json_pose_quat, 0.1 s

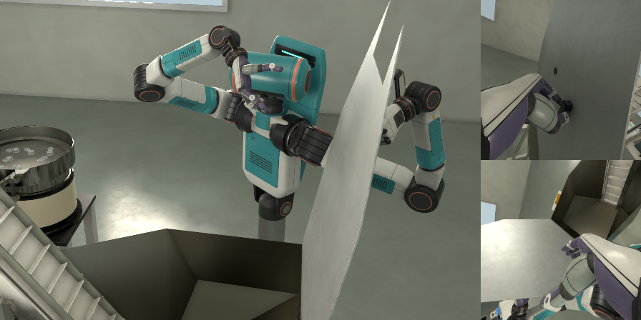R 220 195 1654, -38 92 -7, 60 19 -78, 93, tips 15 -10 122, 22 103 119, 4 105 123, -13 105 119, -28 102 98. L 158 437 1599, 65 -64 -42, -71 -71 -1, 0, tips 16 -34 121, 16 -63 122, 7 -32 70, -7 -29 65, -16 -31 56. Camera 1252 1311 2229, -57 -68 -46, -77 63 2
{"right": {"position": [0.220, 0.195, 1.654], "rotation": [0.676, -0.630, -0.371, -0.095], "gripper": 0.093, "thumb": [0.015, -0.010, 0.122], "index": [0.022, 0.103, 0.119], "middle": [0.004, 0.105, 0.123], "ring": [-0.013, 0.105, 0.119], "little": [-0.028, 0.102, 0.098]}, "left": {"position": [0.158, 0.437, 1.599], "rotation": [0.204, 0.776, -0.324, 0.501], "gripper": 0.000, "thumb": [0.016, -0.034, 0.121], "index": [0.016, -0.063, 0.122], "middle": [0.007, -0.032, 0.070], "ring": [-0.007, -0.029, 0.065], "little": [-0.016, -0.031, 0.056]}}

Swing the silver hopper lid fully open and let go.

{"right": {"position": [0.220, 0.188, 1.655], "index": [0.022, 0.104, 0.119]}, "left": {"position": [0.157, 0.437, 1.598], "rotation": [0.204, 0.778, -0.323, 0.498], "thumb": [0.016, -0.034, 0.120], "index": [0.016, -0.064, 0.122], "middle": [0.007, -0.032, 0.069], "ring": [-0.009, -0.029, 0.065], "little": [-0.016, -0.031, 0.055]}}
